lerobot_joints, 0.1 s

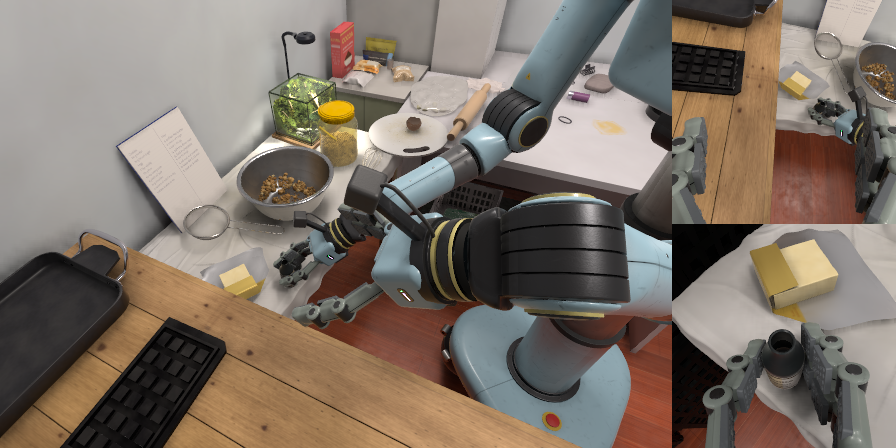R joints 22 -4 52 -27 -21 -152, 652 -228 35, 80 -11 -59, -13 -99 0, 28. L joints 30 -12 96 28 -84 150, 613 21 349, 53 -64 -56, -69 -71 16, 104. Torso joints 499. Camera 667 271 670, -18 -68 -71, -95 31 -5
{"right_j1.pos": 21.9, "right_j2.pos": -3.8, "right_j3.pos": 52.1, "right_j4.pos": -27.5, "right_j5.pos": -20.9, "right_j6.pos": -152.0, "right_grip.pos": 27, "left_j1.pos": 30.0, "left_j2.pos": -12.3, "left_j3.pos": 95.8, "left_j4.pos": 28.1, "left_j5.pos": -83.8, "left_j6.pos": 150.1, "left_grip.pos": 100, "t1.pos": 499.1}

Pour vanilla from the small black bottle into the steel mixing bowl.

{"right_j1.pos": 21.9, "right_j2.pos": -3.8, "right_j3.pos": 52.2, "right_j4.pos": -27.3, "right_j5.pos": -20.9, "right_j6.pos": -152.1, "right_grip.pos": 0, "left_j1.pos": 30.0, "left_j2.pos": -12.4, "left_j3.pos": 95.8, "left_j4.pos": 28.1, "left_j5.pos": -83.8, "left_j6.pos": 150.1, "left_grip.pos": 100, "t1.pos": 499.1}
